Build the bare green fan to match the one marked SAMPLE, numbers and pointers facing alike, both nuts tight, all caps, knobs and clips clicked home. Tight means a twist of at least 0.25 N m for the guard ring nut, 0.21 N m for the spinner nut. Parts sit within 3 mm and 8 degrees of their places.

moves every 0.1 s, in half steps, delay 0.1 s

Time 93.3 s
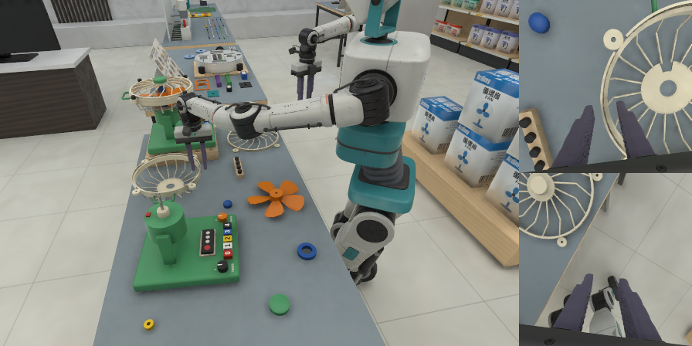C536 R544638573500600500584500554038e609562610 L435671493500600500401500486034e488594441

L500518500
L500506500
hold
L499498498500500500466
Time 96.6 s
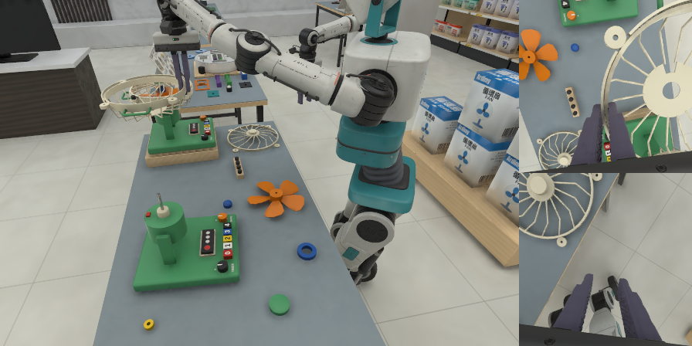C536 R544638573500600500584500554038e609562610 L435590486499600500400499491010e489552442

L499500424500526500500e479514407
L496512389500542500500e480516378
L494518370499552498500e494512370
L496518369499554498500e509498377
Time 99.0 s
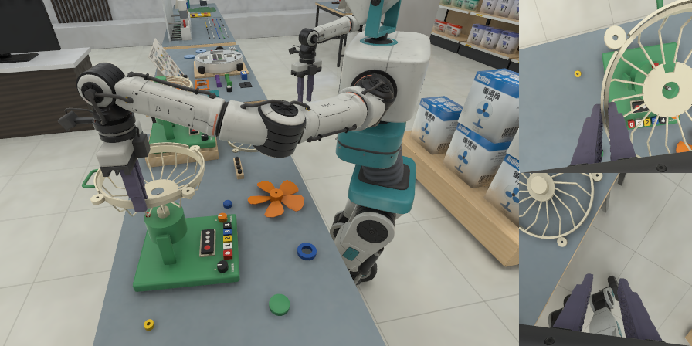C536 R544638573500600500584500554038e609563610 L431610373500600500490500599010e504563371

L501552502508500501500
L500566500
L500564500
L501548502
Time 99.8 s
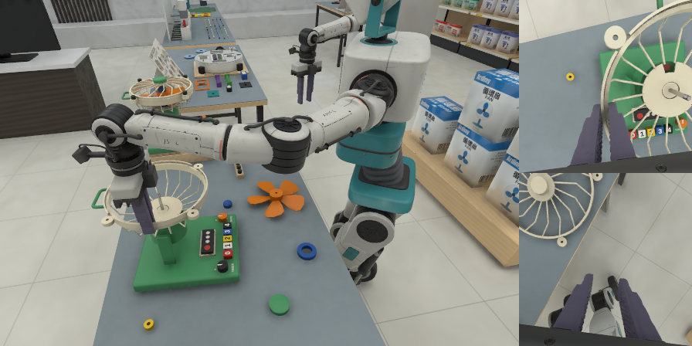C536 R544638573500600500584500554038e609563610 L431628373499600503490497599010e506570367

L500514500
L500508500
hold
L501500502
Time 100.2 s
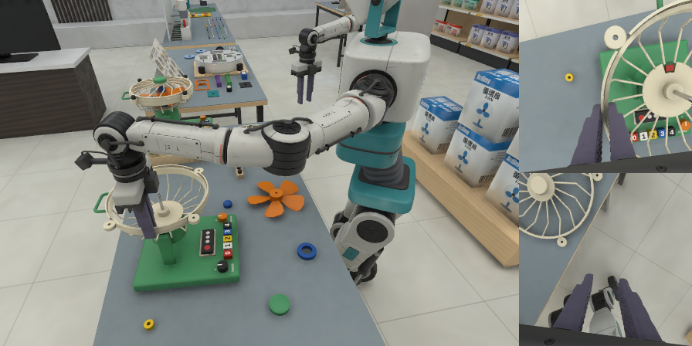C536 R544638573500600500584500554038e609563610 L431631373499600503490497599010e507571367

hold
L500500500500500500516
hold
hold
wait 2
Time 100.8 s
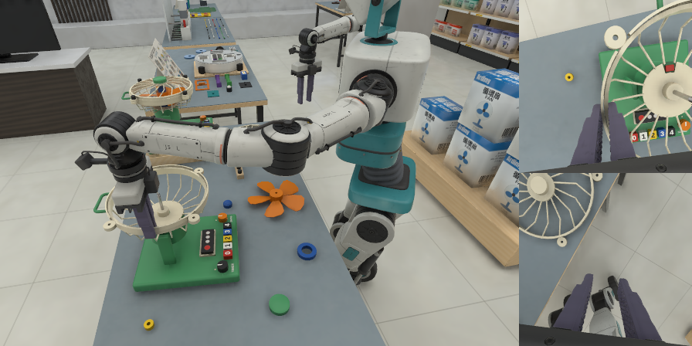C536 R544638573500600500584500554038e609563610 L431631373499600503490497599010e507571367

hold
L500496500
L500474500
L500448500500500500540
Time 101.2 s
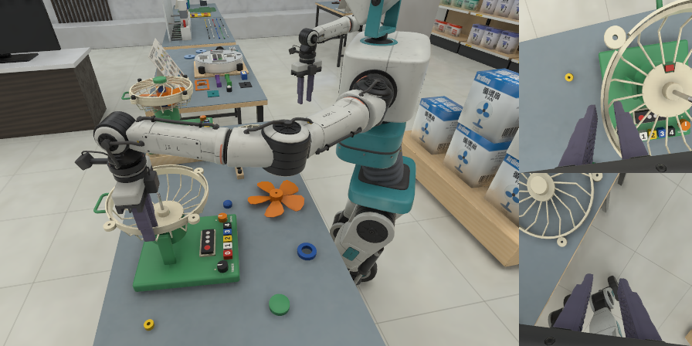C536 R544638573500600500584500554038e609563610 L431631373499600503490497599026e507570367

L501446502500500500540e495478506
L501458502500500500533
L500478500
hold
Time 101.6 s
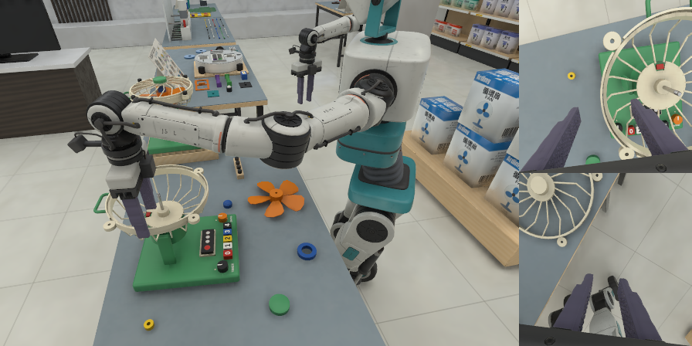C536 R544638573500600500584500554038e609562610 L431621373499600503490497599080e506567368

hold
L500498500
B500500505
B500500516
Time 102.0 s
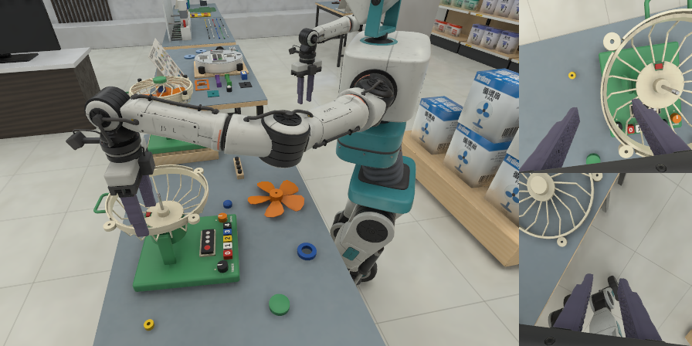C536 R544638573500600500584500555038e609562610 L432620373499600503489497599080e506567368

L499502498 B500500528
R499500498 L500502497 B500500538
R499500498 B500500548
R499500498 L500500497500498500500 B500500557
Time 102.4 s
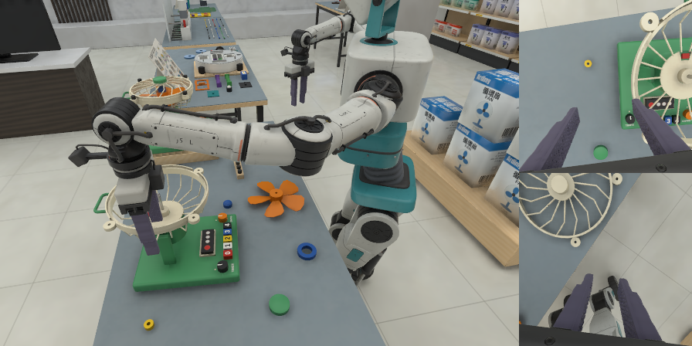C536 R533638566500600500577500564038e593562610 L444620355499600503478497598080e519567358

L500500497 B500500565
B500500570
L502500499 B500500574
R500500500 B500500576
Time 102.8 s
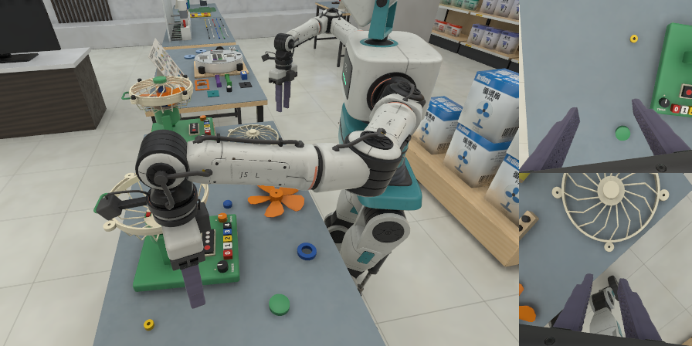C536 R514638550500600500562500579038e564562606 L473620325498600503457497590080e545567344

B500500577
B500500575
B500500571
B500500566
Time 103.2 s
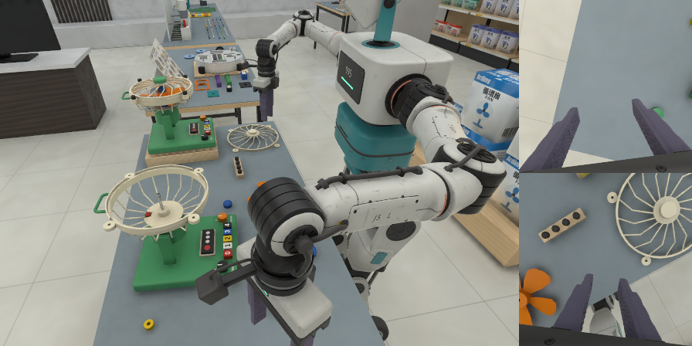C536 R500638532500600500545500589038e541562598 L505620303497600502440497580080e568567337

B500500559
B500500551
L498500501 B500500541
B500500530
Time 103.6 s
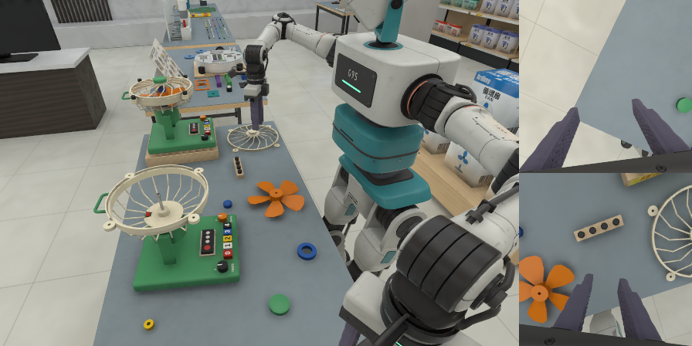C536 R491638513500600500527500596038e515562584 L538620289497600502426496567080e598567334

R500500503 B500500519
L498500501
L497500502
hold
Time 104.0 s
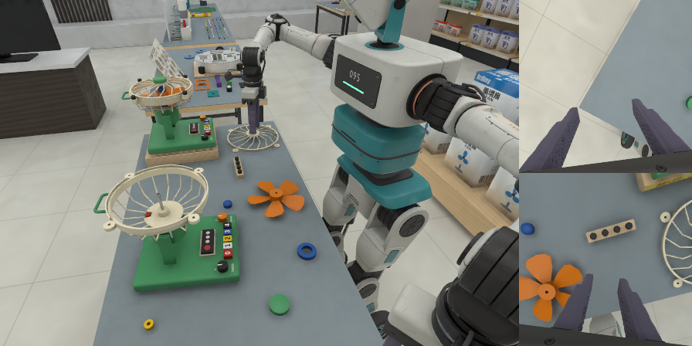C536 R489638510500600500524500597038e512562581 L544620287497600502424497565080e602567334

R500500500
hold
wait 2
L495514531
L492530563
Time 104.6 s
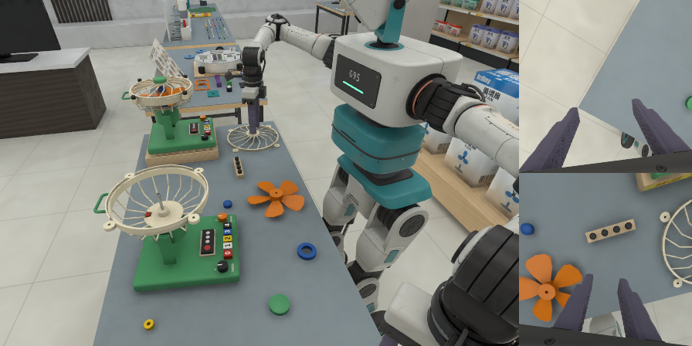C536 R489638510500600500524500597038e512562581 L544620288497600501424497565080e604568334

L489544590
L486552609500502500500
L486556617
L484556618502500499500
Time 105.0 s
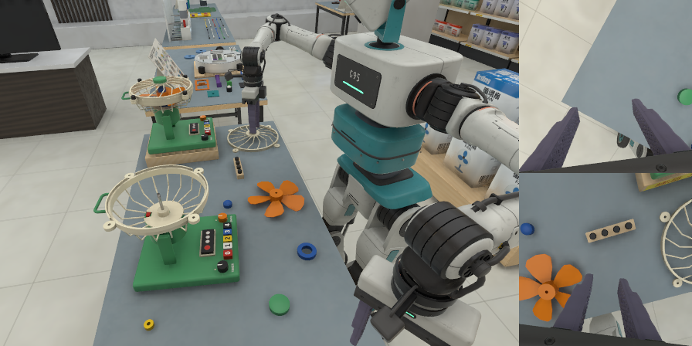C536 R489638510500600500524500597038e512562581 L541630309497600500425498566080e614572334

L484556618
L484558618502502499500
L486558619
Re500502500 L486556619e476500498
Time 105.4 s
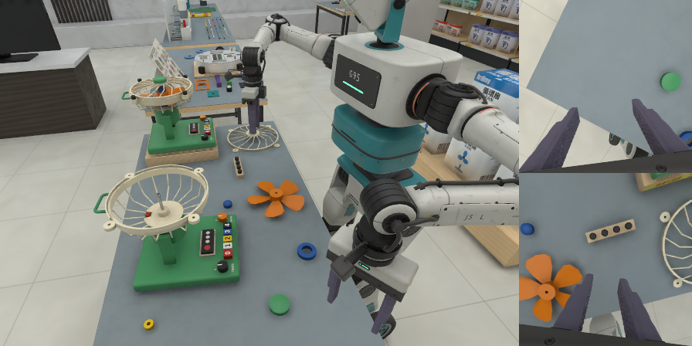C536 R489638510500600500524500597038e512562581 L538643334498600499425499566080e613574334

L484556618
L483554616502502499500
L484556618
L484556618
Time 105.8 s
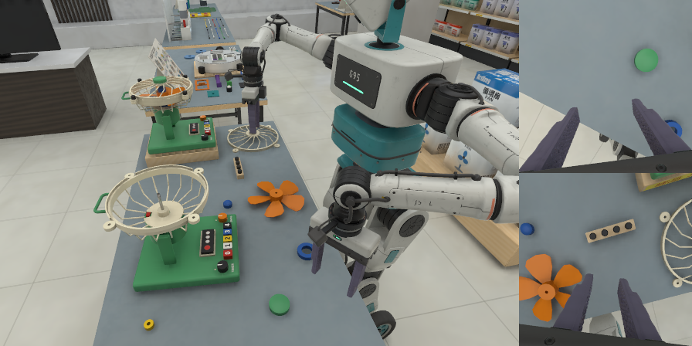C536 R489638510500600500524500597038e512563581 L535655360499600500426500567080e602576334

L483556616e417518509
L483554616e406518517
L485554615502502499500
L486554609
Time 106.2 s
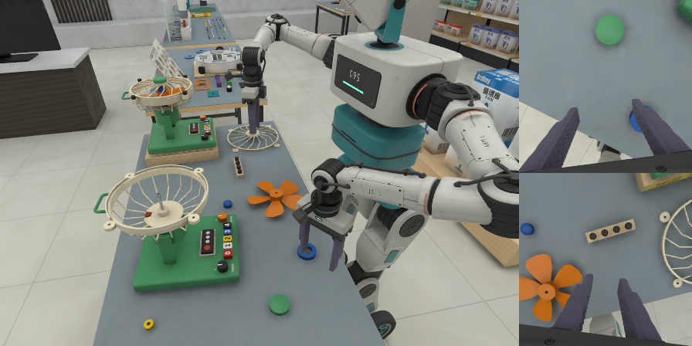C536 R489638510500600500524500597038e512563581 L531667386500600500426500567080e581580338

L488550588
L492542563
L496524532
L500508510
